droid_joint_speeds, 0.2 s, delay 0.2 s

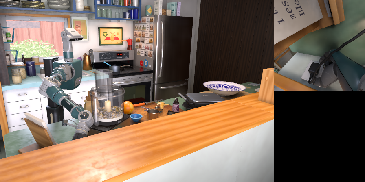R joints 95 79 -122 55 48 -59 -86, 371 -849 75, -6 -100 0, -2 0 -100, 36, tips 15 12 124, 15 82 125, 6 43 74, -10 40 66, -21 39 60. Torso joints 715. Base. Camera 753 -1623 612, -10 96 -27, 99 10 1

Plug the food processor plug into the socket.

[0.00, 0.00, 0.00, 0.00, 0.00, 0.00, 0.00, 0.64, 0.000, 0.000, 0.000, 0.000, 0.000, 0.000, 0.000, 0.000, 0.000, 0.000, 0.000, 0.000, 0.000, 0.000, 0.000, 0.000, 0.000, 0.000, 0.00]
